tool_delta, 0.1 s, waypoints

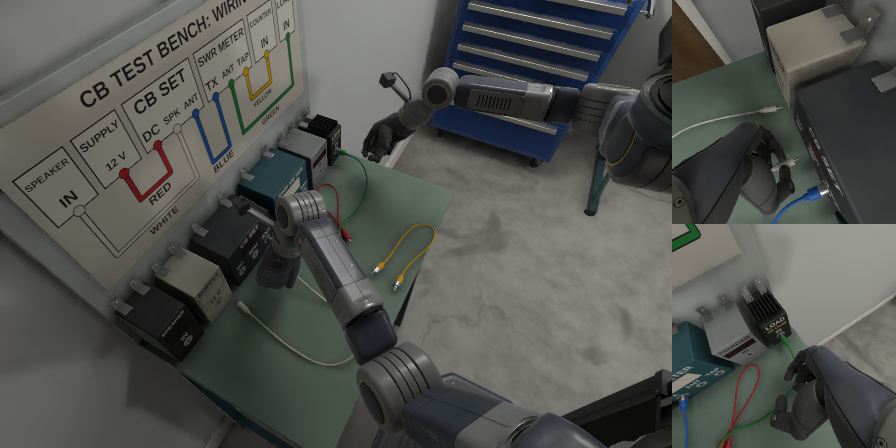R 71 653 681, -48 69 -53, -25 47 84, 12, tips 17 28 106, 17 66 108, 6 43 74, -10 40 66, -21 39 60. L -140 714 430, -10 81 57, 39 -50 77, 0, tips 18 -36 106, 19 -56 108, 6 -45 63, -11 -42 56, -22 -42 51. Base. Camera 1602, 0 80 60, 100 1 0

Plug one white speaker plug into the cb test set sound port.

R500500500500500500501t500501500i500500500m500500500r500500499l500500500 L501500500t501490495i502510494m500500500r500500500l501501501 B500500500
